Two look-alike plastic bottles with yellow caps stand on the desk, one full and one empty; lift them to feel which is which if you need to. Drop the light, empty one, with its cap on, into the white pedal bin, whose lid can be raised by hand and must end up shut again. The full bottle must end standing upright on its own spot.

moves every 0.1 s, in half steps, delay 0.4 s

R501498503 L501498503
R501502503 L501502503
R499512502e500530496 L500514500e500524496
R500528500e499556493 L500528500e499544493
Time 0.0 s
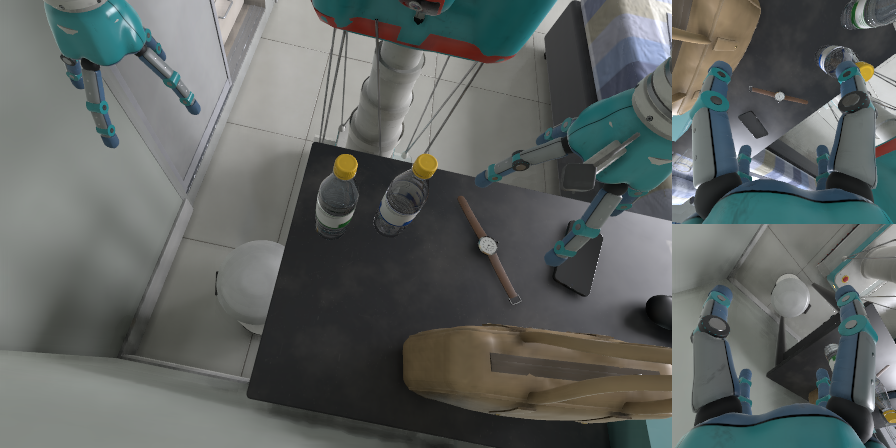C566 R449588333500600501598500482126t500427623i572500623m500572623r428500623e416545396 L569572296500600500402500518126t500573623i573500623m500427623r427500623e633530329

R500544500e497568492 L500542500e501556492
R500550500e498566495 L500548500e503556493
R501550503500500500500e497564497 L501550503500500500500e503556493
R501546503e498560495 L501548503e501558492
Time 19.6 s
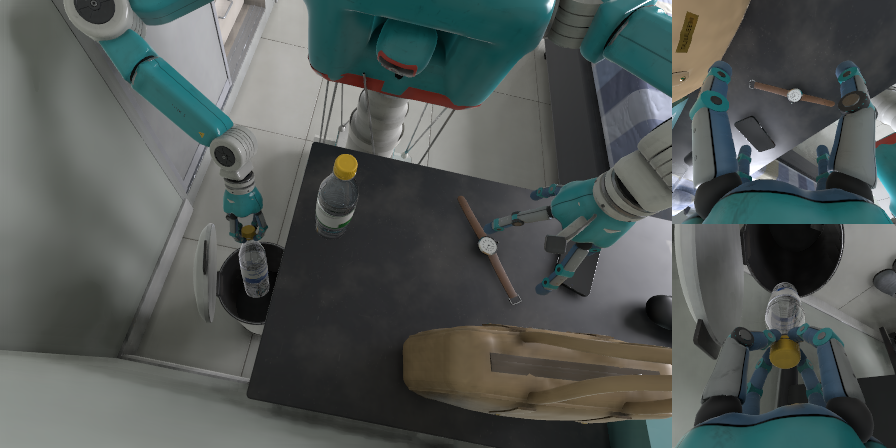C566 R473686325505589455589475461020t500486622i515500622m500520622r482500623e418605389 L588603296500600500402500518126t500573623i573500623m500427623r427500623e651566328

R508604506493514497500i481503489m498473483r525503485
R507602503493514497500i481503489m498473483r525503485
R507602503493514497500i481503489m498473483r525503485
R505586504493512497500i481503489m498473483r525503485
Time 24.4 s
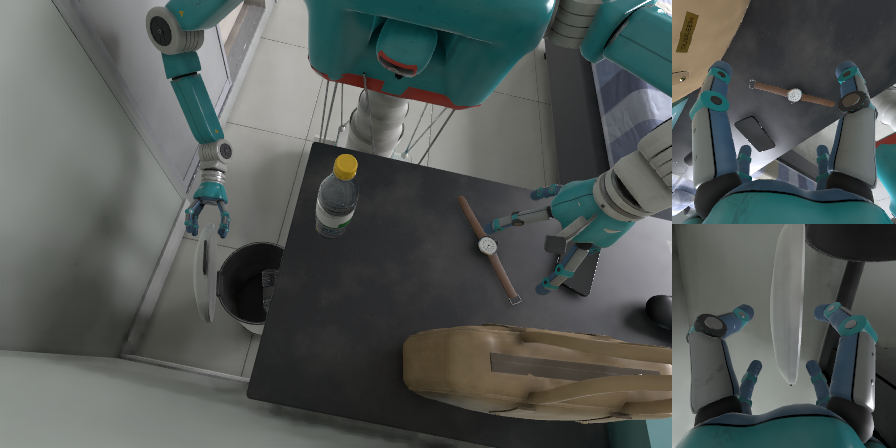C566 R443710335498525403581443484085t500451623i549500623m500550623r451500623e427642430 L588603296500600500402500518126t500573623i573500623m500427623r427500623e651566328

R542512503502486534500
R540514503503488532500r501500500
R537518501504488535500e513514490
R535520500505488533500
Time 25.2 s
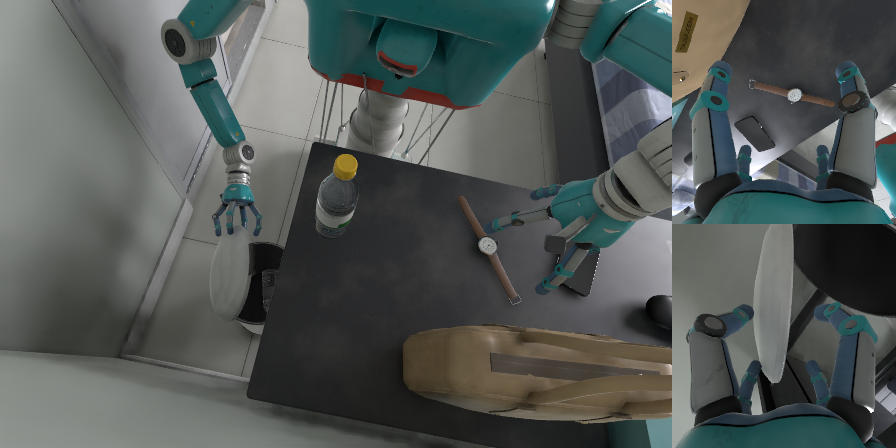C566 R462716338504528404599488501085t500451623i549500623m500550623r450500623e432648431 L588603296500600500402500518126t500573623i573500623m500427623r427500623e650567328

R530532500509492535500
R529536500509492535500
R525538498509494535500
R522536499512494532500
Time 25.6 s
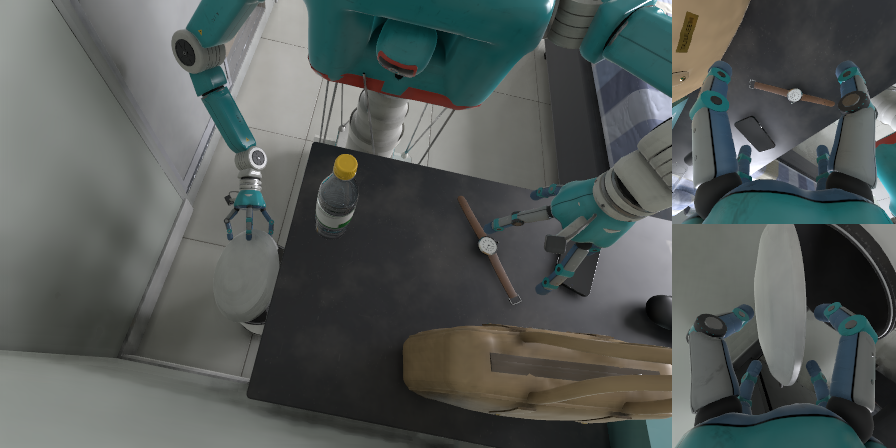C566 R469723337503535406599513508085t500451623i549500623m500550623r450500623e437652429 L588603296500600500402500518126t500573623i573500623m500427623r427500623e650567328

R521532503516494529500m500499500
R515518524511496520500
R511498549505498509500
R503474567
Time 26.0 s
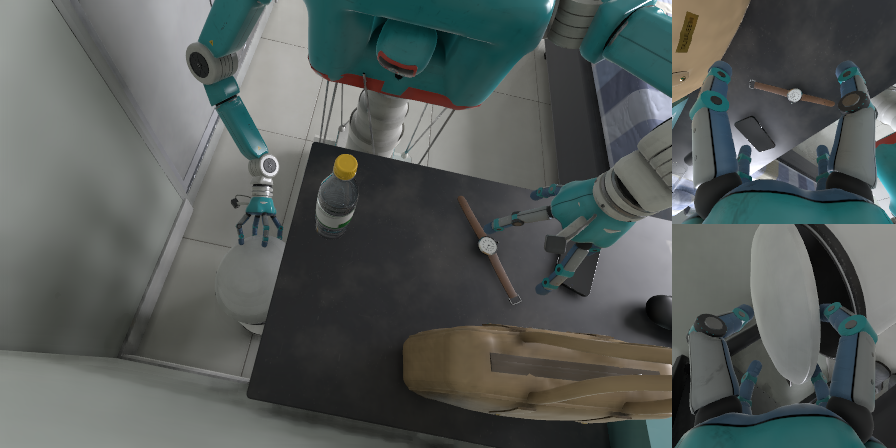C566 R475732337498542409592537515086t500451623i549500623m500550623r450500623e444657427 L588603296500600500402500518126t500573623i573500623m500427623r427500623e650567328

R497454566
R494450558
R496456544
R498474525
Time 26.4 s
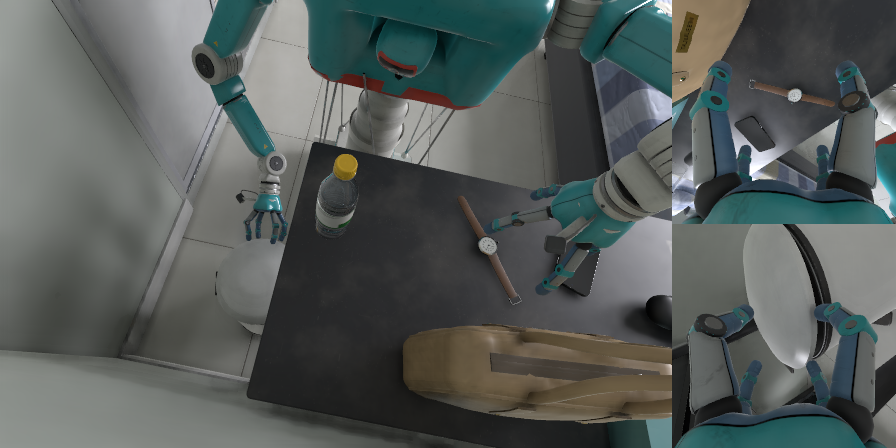C566 R478734344496547412586547521086t500451623i549500623m500550623r450500623e447658429 L588603296500600500402500518126t500573623i573500623m500427623r427500623e650567328

hold
hold
hold
hold
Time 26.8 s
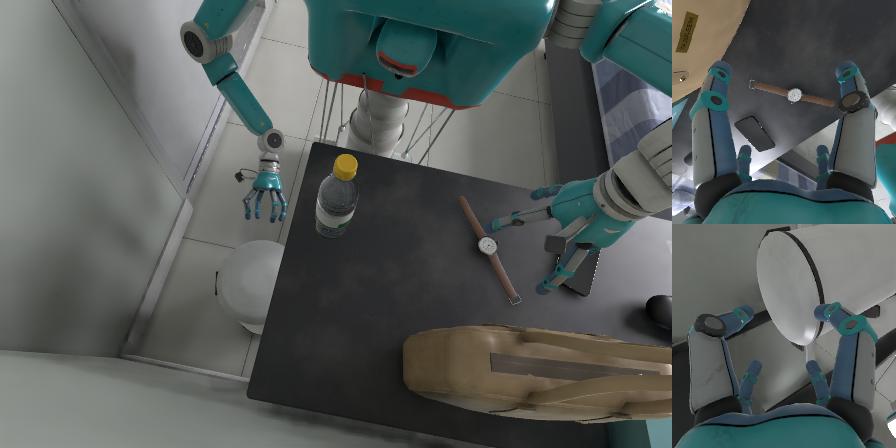C566 R477725355496548412586546521086t500451623i549500623m500550623r450500623e440653440 L588603296500600500402500518126t500573623i573500623m500427623r427500623e650567328

hold
hold
R502496501
hold
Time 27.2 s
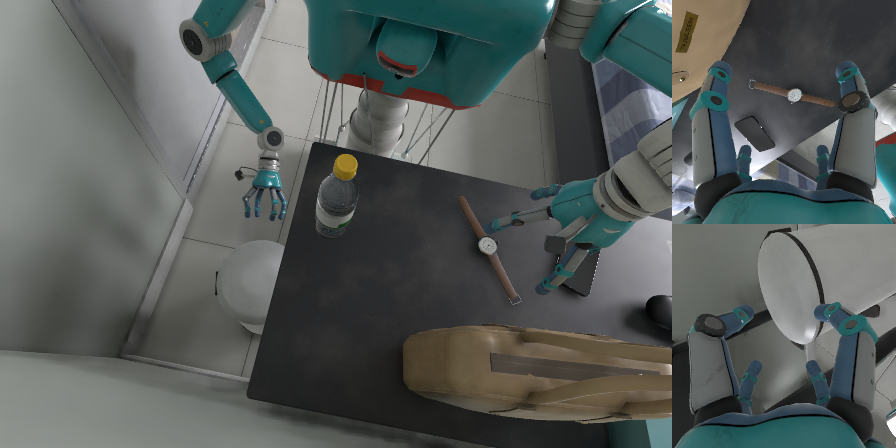C566 R477725356496547412586546521086t500451623i549500623m500550623r450500623e439652441 L588603296500600500402500518126t500573623i573500623m500427623r427500623e650567328

hold
hold
hold
hold
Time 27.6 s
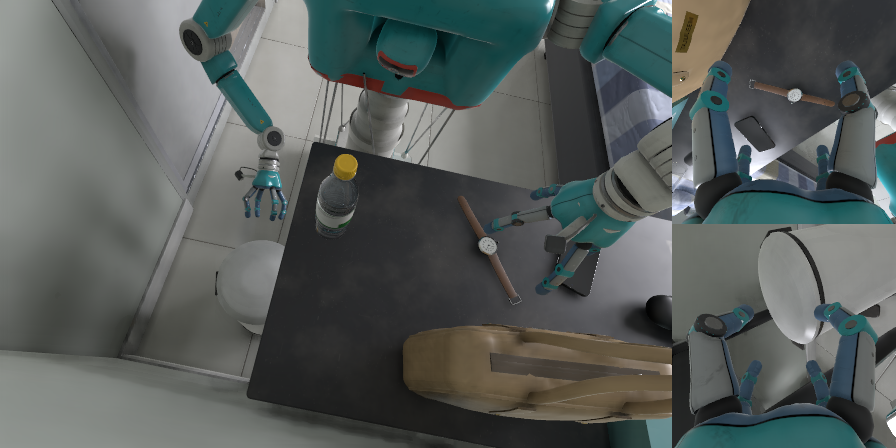C566 R477725356496547412586546521086t500451623i549500623m500550623r450500623e439652441 L588603296500600500402500518126t500573623i573500623m500427623r427500623e650567328

hold
hold
hold
hold
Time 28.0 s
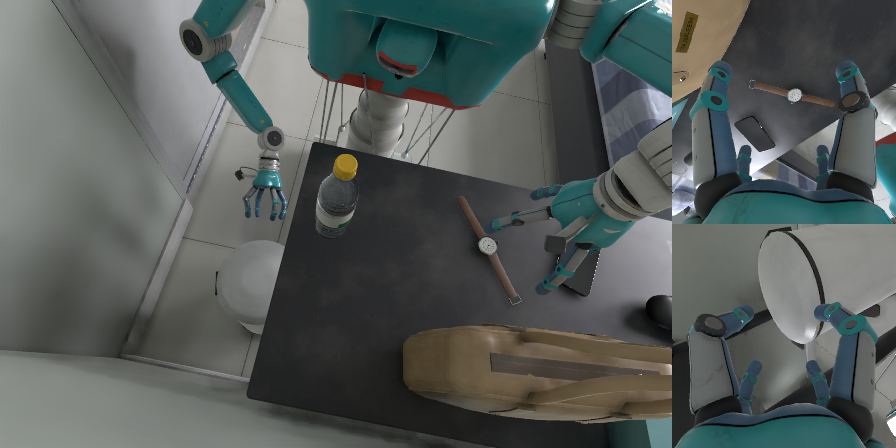C566 R477725356496547412586546521086t500451623i549500623m500550623r450500623e439652441 L588603296500600500402500518126t500573623i573500623m500427623r427500623e650567328

hold
hold
hold
hold
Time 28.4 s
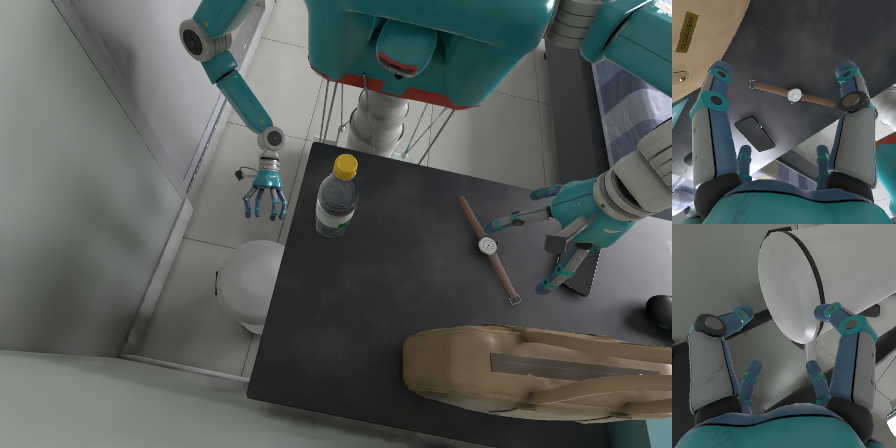C566 R477725356496547412586546521086t500451623i549500623m500550623r450500623e439652441 L588603296500600500402500518126t500573623i573500623m500427623r427500623e650567328

done
